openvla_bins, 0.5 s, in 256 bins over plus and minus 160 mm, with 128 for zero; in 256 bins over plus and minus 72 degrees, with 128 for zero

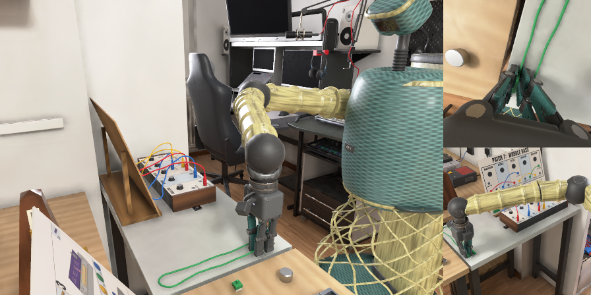R 94 231 748, 1 95 31, -50 -27 83, 10. Base. Camera 471, -1 -95 -31

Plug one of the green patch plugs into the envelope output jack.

120 84 144 123 125 136 12 128 128 128
